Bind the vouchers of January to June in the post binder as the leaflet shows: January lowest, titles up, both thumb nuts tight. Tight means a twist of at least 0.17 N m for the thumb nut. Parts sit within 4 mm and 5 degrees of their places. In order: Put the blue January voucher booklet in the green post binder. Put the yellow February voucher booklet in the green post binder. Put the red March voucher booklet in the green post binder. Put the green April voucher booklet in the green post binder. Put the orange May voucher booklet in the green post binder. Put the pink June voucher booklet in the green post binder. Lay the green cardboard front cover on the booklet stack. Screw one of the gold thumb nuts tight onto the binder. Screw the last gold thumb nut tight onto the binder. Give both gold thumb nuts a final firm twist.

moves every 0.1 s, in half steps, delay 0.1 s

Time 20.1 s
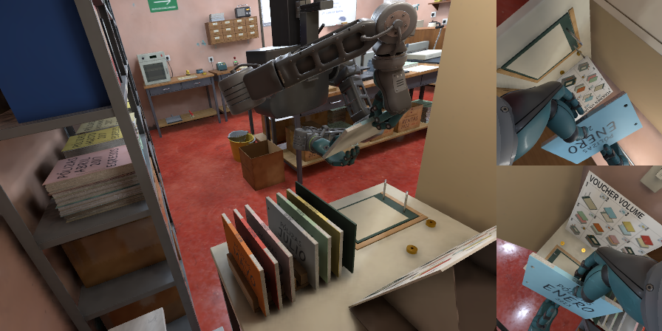C526 R572556414479577561537564433004t514537624i524556624m506557624r490543556e491532428 L566582434529437428465423554023t515472623i521435624m504431625r488433622e615606523

L502496494t501487497i500505499m500505499
Lt499505502i500496502m500501501
Lt500497500i500502500m500501500
Rt503529487m499489495 Lt499508502i500496501
Lt500499501i500503500m500505500r500505500
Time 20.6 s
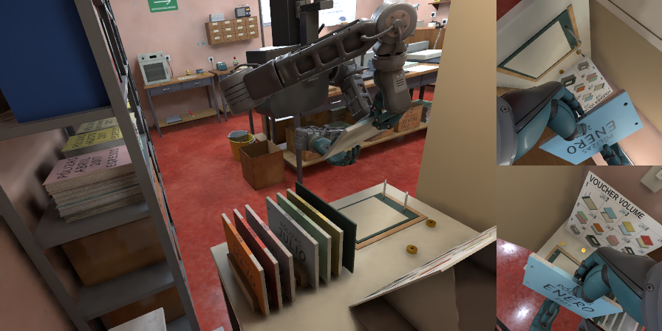C526 R572556414479577561537564433004t514537624i524556624m506556624r490543556e491532428 L566582433529437428465423554017t515467623i521437625m504434625r488433622e616605522

L502498496m500504500
L502498494m500504501r500505500
L502498494t500496500i500504500m500505500r500505500
L500496496t500496500r500505500
Li500504500m500506499r500505500
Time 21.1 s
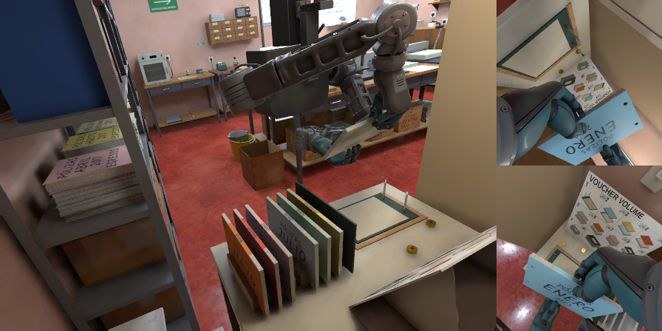C526 R572556414479577561537564433004t514537624i524556624m505557624r490543556e491532428 L567581432529437428465423554009t515465624i521441625m504441625r488441622e616604522

L500498500t500501500i500504500m500505500r500506500
Li500504500m500499500r500500499
L500498500i500504500m500499500
L500498500i500505500
Lt501491498i500504499m500504499r500501500
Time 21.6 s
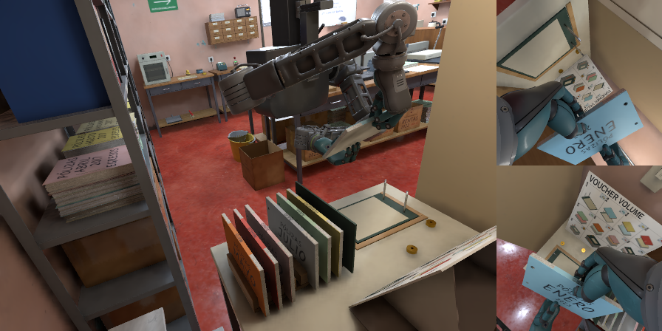C526 R572556414479577561537564433004t514537624i524556624m505557624r490543556e491532428 L567581433529437428465423553009t515467624i521445626m504442625r487442621e616604522

Lt502477492i499511495m500508497r500502500
Lt504465484i498518490m501511495r501504499
Lt505464482i498521489m501511495r501505498
Lm501512494
Rt503522491i498491497m500491496
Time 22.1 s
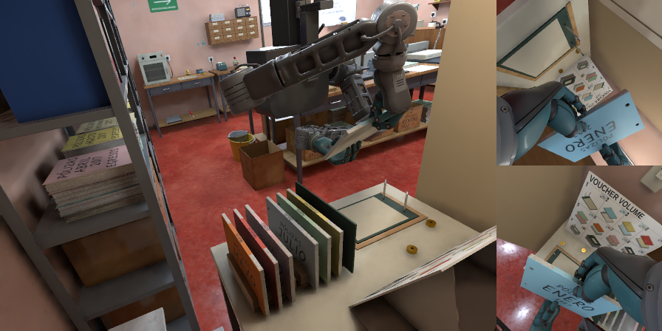C526 R572556414479577561537564433004t514537624i524556624m505557625r490543556e491532428 L567581433529437428465423554004t516464624i524445625m505444625r488443621e616604522

Rt501508498i499497499m500497499
Rt500499500i500501500m500501500 Li496521489
Rt500497500i500503500m500503500
Rt500497500i500503500m500504500
hold
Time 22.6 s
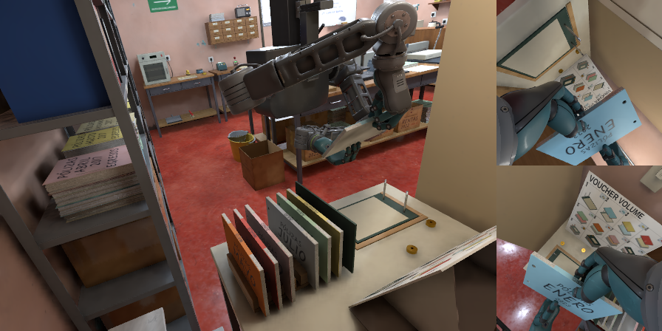C526 R572556414479576561537564433011t514534624i524560625m506560625r490543556e491532428 L567581433529437428465423554004t516463624i523445625m505445625r488444621e616604522

hold
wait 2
Ri500499499
R500496496
R504488490e508484502 L500500500i496523489
R506480484e512472504 L498502502
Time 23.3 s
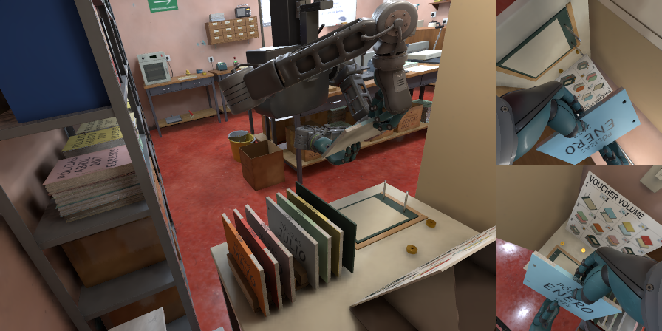C526 R572555413479576561537564433013t514533625i524561624m506561625r490543556e492530428 L567581433529437428465423554004t516464624i523445625m505445625r488444621e616604522

R500478476498494496500e506474504 L498508508
R490484472496486490500m500499500 L496516514504500502500
R472502474492474482500t500499500i500499500r500499502 L498522516510500506500
R456520476488464476500i500500501m501500500r500499505 L500526514518502510500
R444534476486454470500i500501501r500499505 L506526508526502514500e502508510
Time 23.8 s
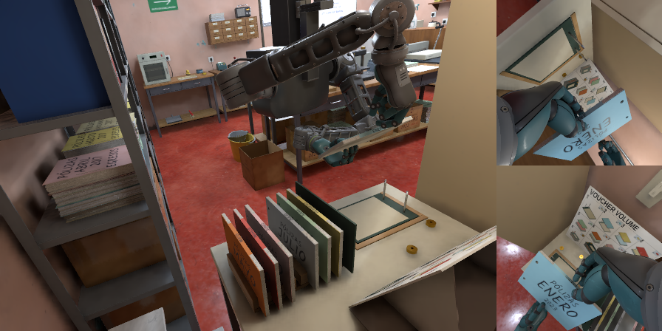C526 R568554406479582553556555438013t514532625i524560624m506561625r490542558e485530429 L566586436531443424468418548004t515464624i522445625m505446624r488446620e616607525

R440538478484450468500t501500500r500499505 L510524504530502518500e512492494
R438542478484450466500t501500500r500499505 L512526500532502520500t505465482i498523488m500510496r500501500e522478482
R438542478486450466500i500501500m500501500r500499505 L514526500532502520500e526472476
R436542478486448466500 L514526500532502518500e522478482
R436542480484448466500 L514524500534502518500e510492496
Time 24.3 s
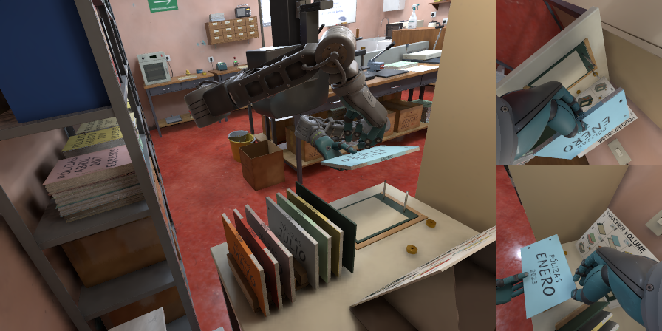C526 R552565400486594532591525466015t515532625i524561625m506562625r490540565e462541434 L570594436537473411484404522004t515464624i520445625m505446625r488446620e621603521

R436542478484448466500 L514524498534502520500e500504506
R436544478486448468500 L512526498530502518500
R436544476486448466500 L510530498524502514500
R436544476484450466500 L508532498518500510500
R436546476484450468500 L506534498510500506500
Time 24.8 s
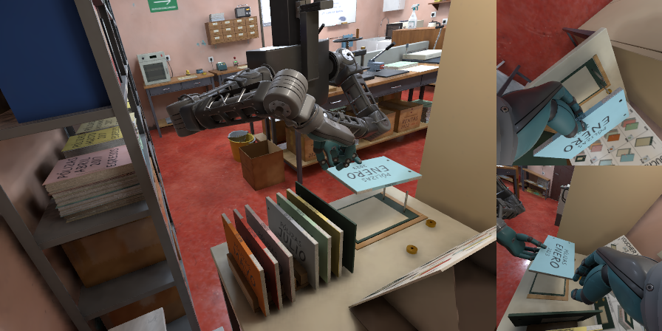C526 R534578393508599514598490515015t515532625i524562625m506562625r490540566e448548442 L573604436538503407499400496004t515464624i520445625m505446625r488446620e621604523

R440546478486452470500 L502532498
R452552482490462476500 L502526500
R468554488492474482500 L502516500
R484558494494486492500 L500508500
R494554498498494498500
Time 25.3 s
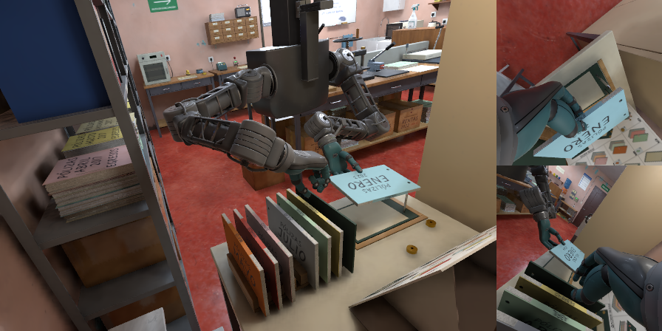C526 R525592389521597509589477540015t515532625i524562625m506562625r490540566e445552444 L573609436537504407500400495004t515464624i520445625m505446625r488446620e621606525

R500542498
R500526500500500500500
R500512500
R500504500
hold
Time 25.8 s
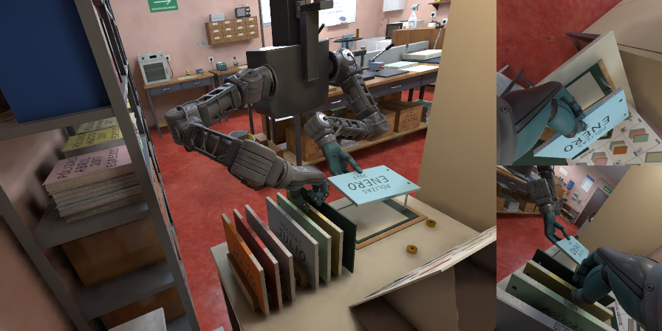C526 R525597389521597510589477540015t515532625i524562625m506562625r490540566e445554444 L573609436537504407500400496004t515464624i520445625m505446625r488446620e621606525

hold
L500500500
L500504500498498500500
L500508500498498498500
L500512500498496498500
L500514500498496498500r500500501
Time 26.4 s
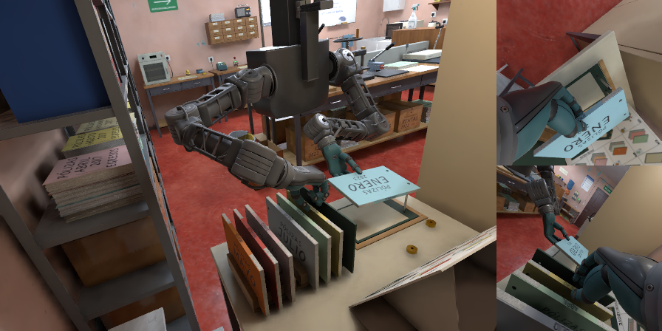C526 R525597389521597510589477540015t515532625i524562625m506562625r490540566e445554444 L573611436539503408499400496004t515464624i520445625m505446625r488446620e621606526

L500518500498496498500
L500518500498496498500
L500516500m500509496r500504498
L500514498496498502500
L502514498496498506500
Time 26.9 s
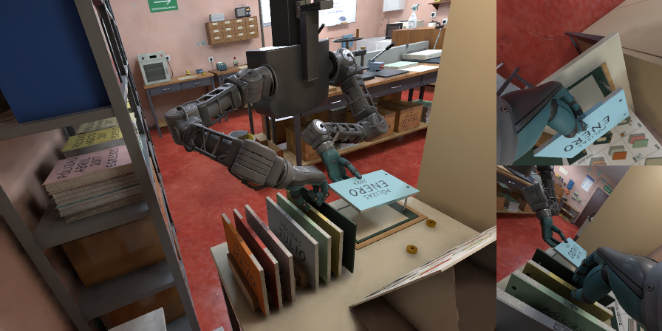C526 R525597389521597510589477540015t515532625i524562625m506562625r490540566e445554444 L573615436542501409498400498004t515464624i520445625m504446625r488447620e620607526

L502514500496500508500
L500512502496500508500
L500510500494500508500
L500508500494500508500r500501500
L500508500496500506500
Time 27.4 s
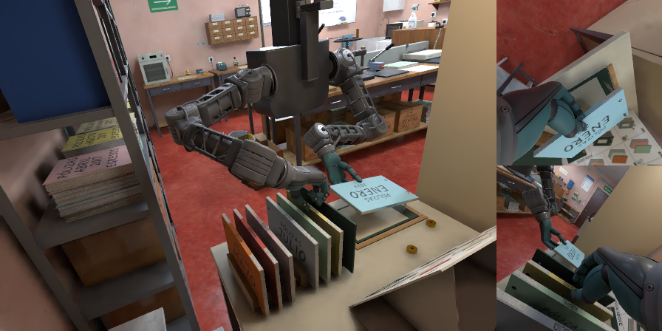C526 R525597389521597510589477540015t515532625i524562625m506562625r490540566e445554444 L573618436542501409506400502004t515465624i520445625m504446625r488447621e621609529

L500506500498500504500
hold
Lr500503499
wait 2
L498502500
L498508500
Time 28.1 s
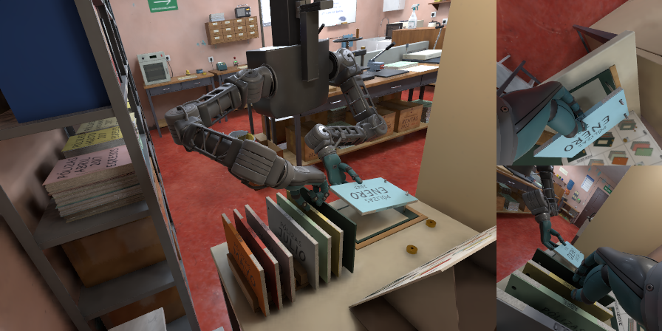C526 R525597389521597510589477540015t515532625i524562625m506562625r490540566e445554444 L574619436542501409507400502004t515465624i520445625m504446625r487447621e621609530

L500516500498500504500
L500520500
L500524500500500506500
L500524498500500506500
L502524498498500508500
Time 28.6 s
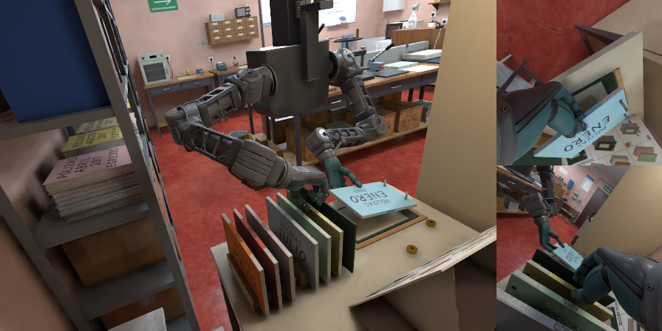C526 R525597389521597510589477540015t515532625i524562625m506562625r490540566e445554444 L574625436542503409511401502004t515465624i520446625m504446625r487447621e621610532

L500522500500500510500
R500504500 L500518500504500510500
R500508500 L502514498510500510500
R498512498 L502510498518500508500
R498514498 L500508498524500506500
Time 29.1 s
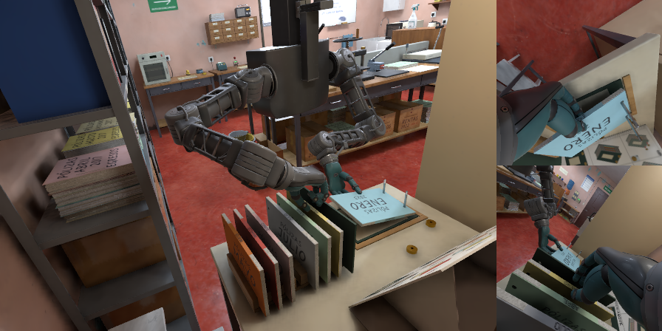C526 R525598389521597510589477540015t515532625i524562625m506562625r490540566e445554444 L574630436541512410519402495004t514465624i520446625m504446625r487446621e621611533

R500518500 L500506498528502504500
R500518500 L502506498532502504500t506464482r501505498
R500516500 L502506500532502504500
R500512500 L500506500528502504500e490486476
R500510500t500499500m500500501 L500506500522500504500t507465482m501510494r502508497e498482476
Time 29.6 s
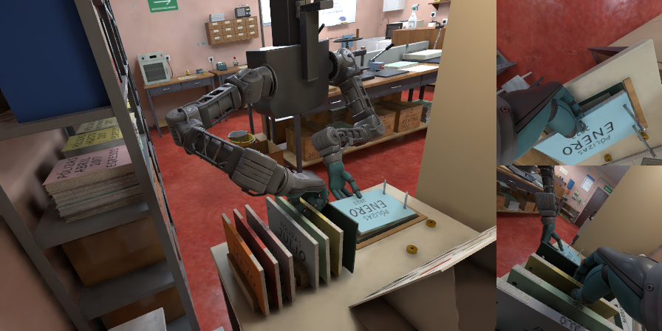C526 R525602389521597510589477540014t515533624i524562625m506562625r490540566e446555444 L574632436539535415522406472004t513464624i520446625m504445626r487444622e618608528

R500508500 L500506500514500504500
L500506502508500502500e504492490
R498504502t500497500
hold
hold
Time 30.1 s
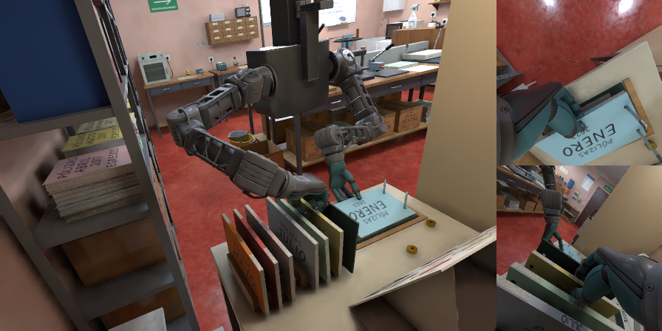C526 R525603389521597509589477540012t515534624i524562625m506562626r490540566e446555444 L573632435539542418523409464004t513464624i520446625m504445626r488443623e618606525

Rt500502501i500496501m500494500 L502506502t504481493i500511495m500505497r500505498e506496496
L502504502504500502500t501500500i500501500m500500499r500501500e510490492
Rt500503501i500495500m500494500 L502500502508500504500t500502500i500498500m500498500r500498500e510486488
Rt500499500i500493499m500499499 L504496500510500504500t500504500i500496500m500495500r500496500
L504492500510500504500t501509500i500489500m500487500r500492499e510484484
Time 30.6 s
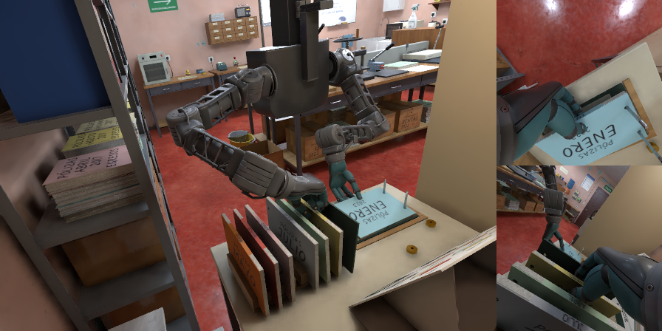C526 R525603389521597509589477540008t515535625i524557626m507557626r490540566e446555444 L574632435538547420525412460009t513467624i520443625m504443626r488441623e620604522

Rt501513496i498494498m499493497r500500499 L502490500510500506500t502518500i500483499m500478500r500481498e512480482
Rt503525491i497490496m499488495r500500497 L502492502512500506500t502513500i500483499m501480498r500485499e510480484
Rt504533486i496486494m499485493 L498496506514502506500t501507500i501490500m501481499r500490499e506484488
R500496502t504531486i497485493m499485492r500500497 L496500508510502504500i501497501m501486499r500498500e508488490
R502486502r500500497 L496500510506500504500t500499500m501490500r500501500e510488492
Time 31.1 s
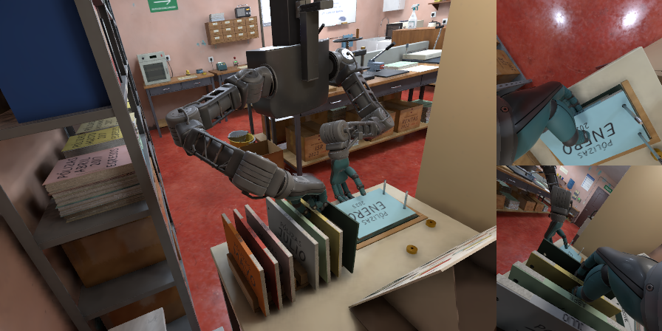C526 R525603389520597510589477540004t515537624i524556626m507556626r490540563e446555444 L574630436535556425529417452043t515482624i521425625m505424623r487423622e622599518

R500468502498500502500 L494500520m500492501e516488496
R500450500496500508500m498484492r500500497 L490496528498500498500m500493502r500502500
R502428500494500516500 L486490534494500496500m500496502
R504410502492500520500r500501497 L484484538490500494500m500499502
R502396502490500520500 L484478534484500490500m499504501
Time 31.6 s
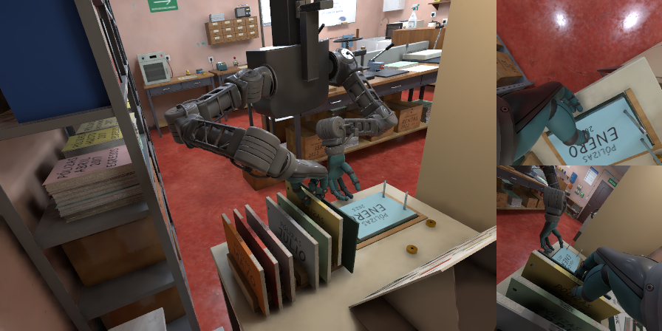C526 R525588389511599505591488541004t515536625i525556625m505555625r490541559e446551443 L571627443536554423528416454045t515481624i521425626m505417625r487425622e625598519

R504392500492500516500e518470484 L484474526478500488500m499507500
R506394502498504512500i496486494r500501498e520468484 L484470516474500486500m499507500
R512404504502508508500 L488470510472502482500
R524428510504520512500 L488468506470502480500m500502500
R538454518508532516500 L490468504468502480500
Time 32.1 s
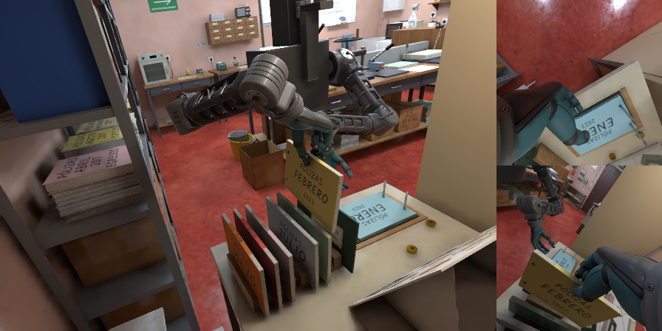C526 R527563390500600503594499534004t515536625i524556625m505555625r490542556e451544439 L568619447541529413514404475041t515481624i521425626m504425626r487425622e626597518

R550476524510540520500 L490470504468502482500
R556490526512546524500 L490470504470500482500e492496494
R558494526512548524500 L490470504470500480500e488500496
R558494526512550524500 L490470504470502480500e488504498
R556492526512550524500 L492470504468502480500e490508502
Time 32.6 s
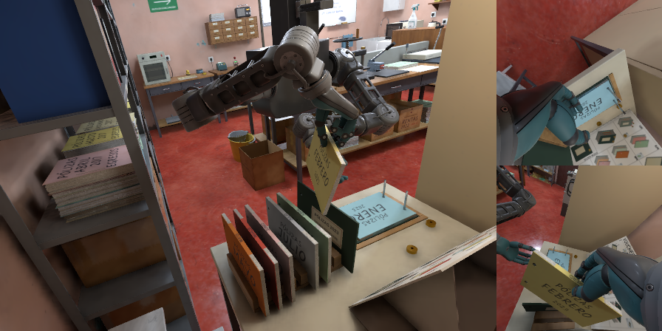C526 R541560397483597518598518495004t515536625i524556625m505555625r490542556e458541436 L565609448541496409496400503041t515481624i521426626m504425626r487425622e624596516

R558492526512550526500t502530486r500501500 L492470502468502482500e488514506
R556494526512548526500 L490468502470502482500e486514506
R556494526512548524500 L490468502470500480500e488512506
R554494526512550524500 L492468502468500480500e490510508
R556494526512550524500 L492470500468502482500e492510508
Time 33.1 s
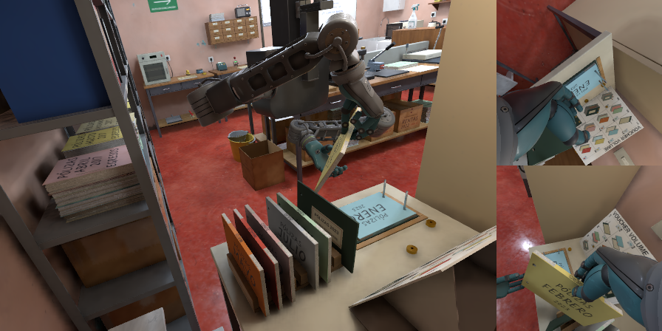C526 R555558405474589538581542458004t515536625i524556625m505555625r490543556e472537431 L563600448537464414479407530041t515481624i521426626m504425626r487425622e621599518

R556494526512550526500 L494470498470502482500e494510508
R554494526512548526500 L496468496472502482500e494512508
R550494524512546524500 L500468488478500486500e496510510
R546496522512542522500 L504468478486500490500e496510510
R534496516508532516500 L510468468492500494500e496510510
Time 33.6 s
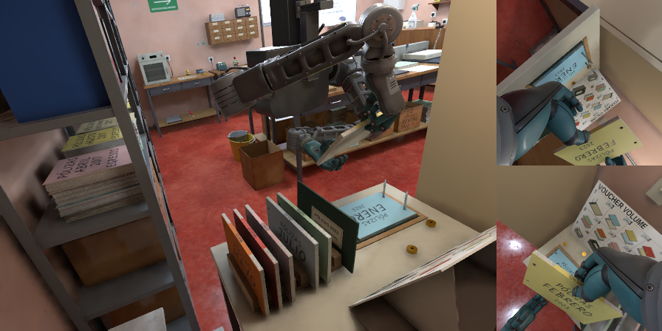C526 R569556412476578559546562437004t515536625i524556625m505555625r490543556e488532428 L562590446529442424468419550041t515481624i521426626m504425626r487425622e620601520

R522498510504520510500 L514472466e496514512
R510498504502510504500 L512478474e496512510
L506486484e496508508
L502494492e498504504
Le500502502
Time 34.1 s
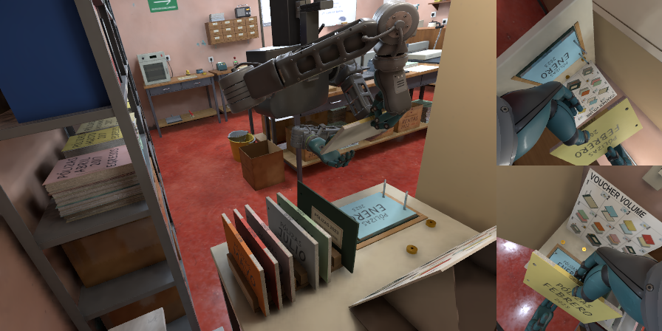C526 R572556414478575562537565434004t515536625i524556625m505555625r490543556e491531428 L564585440528441425467420551041t515481624i521426626m504425626r487425622e619604522

hold
hold
L508488482498502504500t500496500i500506500m500506500r500505500
L514476466496506506500
Rt501531485 L516474464496506504500t500496500i500506500r500505500
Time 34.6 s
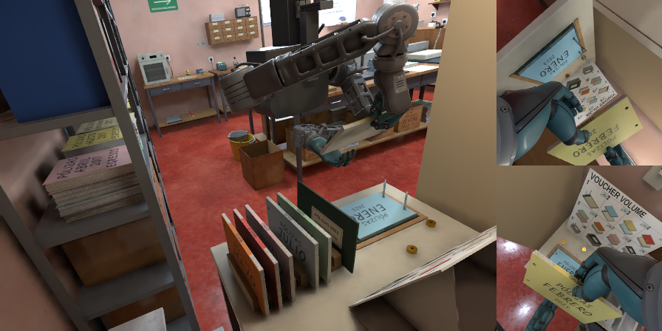C526 R572556414478575562537565434004t515536625i524556625m505555625r490543556e491531428 L565583437528440425470420552034t515478624i521430626m504430626r487429622e619603521

L510482476496504502500t500496500i500506500m500506500r500505500
L504490490498502502500i500506500m500506500r500505500
L500494496t500496500i500506500m500506500r500505500
Lt500496501i500506500m500506500r500505500
Lt500496500i500506500m500506500r500505500
